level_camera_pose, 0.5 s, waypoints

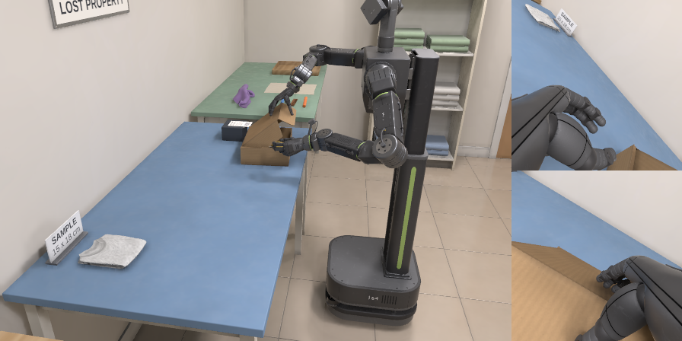R 110 619 1932, 1 96 -29, -99 4 11, 81, tips 12 -9 104, 17 87 105, 3 88 105, -11 89 102, -24 87 86. L 86 665 1689, -60 19 78, 76 -19 62, 27, tips 13 -19 105, 20 -59 105, 5 -59 105, -9 -34 55, -18 -33 50. Base. Camera 821, 0 42 91, 100 1 0
R528655733501596471401504511081t500500500i500500500m500500500r500500500l500500500 L521666672440519578576481562027t500500500i500500500m500500500r500500500l500500500 B500500500

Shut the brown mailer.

R528656733497596471401500511081 L521666672440519578576482562026t499499500l501500499
